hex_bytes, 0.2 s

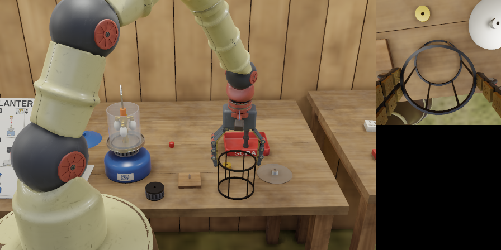R 135 724 1100, 0 100 1, 100 0 -7, 112. Base. Camera 825, -1 48 88, 100 1 0

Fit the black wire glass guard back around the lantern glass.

8077FD6DC800800800366800800800
